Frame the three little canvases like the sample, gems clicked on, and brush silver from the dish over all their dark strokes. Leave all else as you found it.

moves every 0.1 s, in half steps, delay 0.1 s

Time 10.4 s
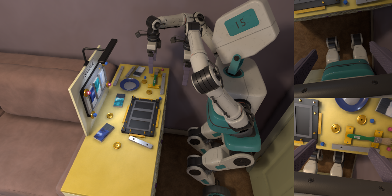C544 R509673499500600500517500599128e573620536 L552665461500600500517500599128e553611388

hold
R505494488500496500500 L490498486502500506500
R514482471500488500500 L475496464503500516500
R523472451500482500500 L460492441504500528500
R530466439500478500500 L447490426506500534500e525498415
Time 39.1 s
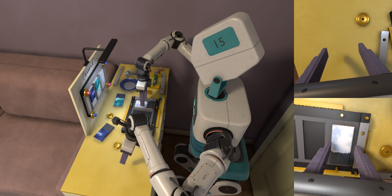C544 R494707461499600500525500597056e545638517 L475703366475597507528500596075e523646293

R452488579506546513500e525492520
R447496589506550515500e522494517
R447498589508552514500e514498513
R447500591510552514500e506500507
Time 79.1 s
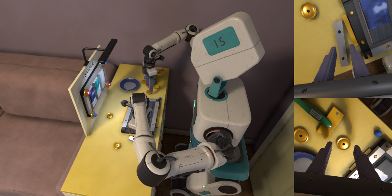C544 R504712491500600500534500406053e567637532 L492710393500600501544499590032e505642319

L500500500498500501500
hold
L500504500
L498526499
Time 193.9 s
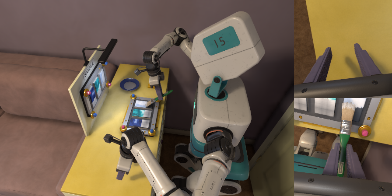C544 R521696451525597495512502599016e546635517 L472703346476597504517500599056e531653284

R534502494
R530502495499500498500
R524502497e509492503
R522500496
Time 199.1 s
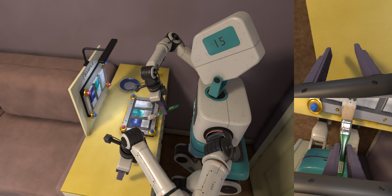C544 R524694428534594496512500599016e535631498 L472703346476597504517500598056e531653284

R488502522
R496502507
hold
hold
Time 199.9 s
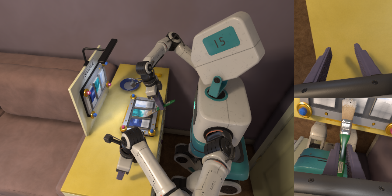C544 R522696432538592494512502599016e535634501 L472703346476597504517500599056e531653284

R532502495
R527500498499500498500
R503488516501500498500e508492506
R481480533506500498500
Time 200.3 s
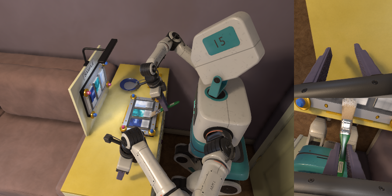C544 R528696432538592494512501599016e536633503 L472703346476597504517500599056e531653284

R476496532506500498500
R482516522506500498500
R501516510
R523508500502500501500
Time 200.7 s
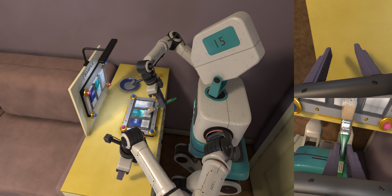C544 R523696438540592498512497599016e536634504 L472703346476597504517500599056e531653284

R532502495
R527498500
R505488532498500499500e521498529
R485482561494500500500e531504547
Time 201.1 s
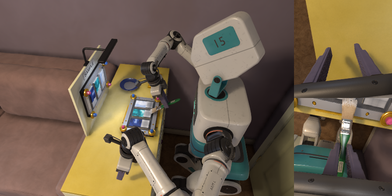C544 R529696438539592498512497599016e539633507 L472703346476597504517500599056e531653284

R479498563492500500500
R484516546
R505516524498498501500
R524506503
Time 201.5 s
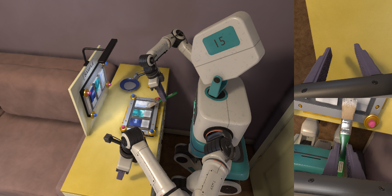C544 R526697450539592494512502599016e544637516 L472703346476597504517500599056e531653284

R532502495
R526498496
R503488516504500499500
R481482533506500498500
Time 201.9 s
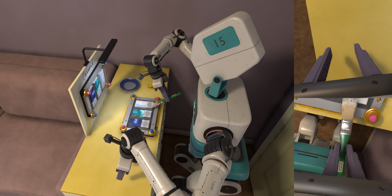C544 R531696450538592494511501599016e546636518 L472703346476597504517500599056e531653284

R474496533506500498500e502496499
R482516524508500498500
R503516510
R522508498
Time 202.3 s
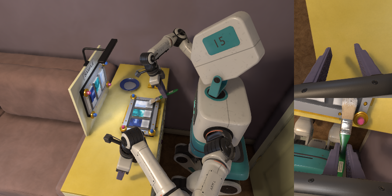C544 R527697456540592499512496599016e546636518 L472703346476597504517500599056e531653284

R532502495
R530498495
R516484499496500499500
R504472505494502502500
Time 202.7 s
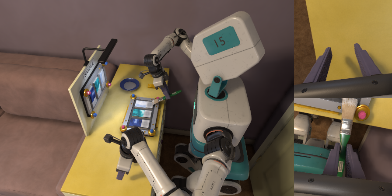C544 R533697456539592499511497599016e548636520 L472703346476597504517500599056e531653284

R489474518497512503500
R477484530499520502500
R468486541501528504500e530500524
R462486549504534505500e534498523
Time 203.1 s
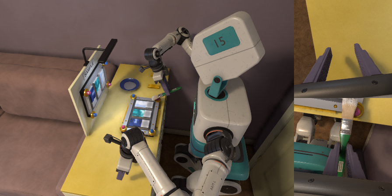C544 R530692460537593492522500597016e554636524 L472703346476597504517500599056e531653284

R467486543504530505500
R476490532501522504500
R486494517
hold
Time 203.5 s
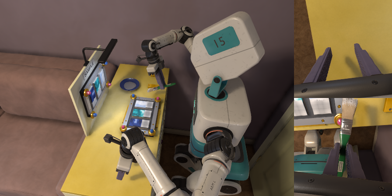C544 R524689469532594486542500591016e558637528 L472703346476597504517500599056e531653284

R500502500502500499500
hold
R499502502501502502500
R493510511504516507500
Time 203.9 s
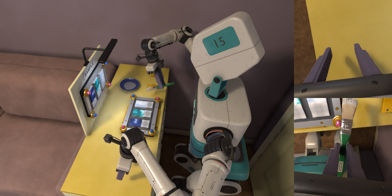C544 R524689469532594487542499591016e558637528 L472703346476597504517500599056e531653284

R485522521508532512500
R482532537513544515500
R477538550517552516500e543508527
R478538559520556517500e545508524
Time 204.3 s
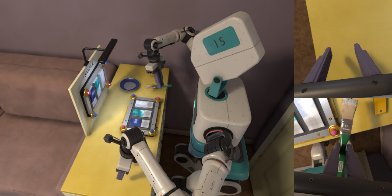C544 R520695476519597487565497576016e566639533 L472703346476597504517500598056e531653284

R480538566521556515500e540510522
R483538576522556512500
R486538586524554510500
R488538593525554507500
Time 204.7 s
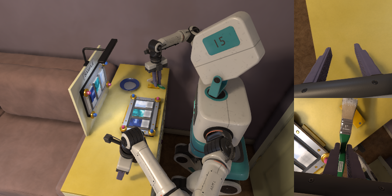C544 R516704491506600499591495540016e574642537 L472703346476597504517500599056e531653284

R491538597526554503500
R494536600525552501500e510508505
R496532599523548500500
R497524582518538499500
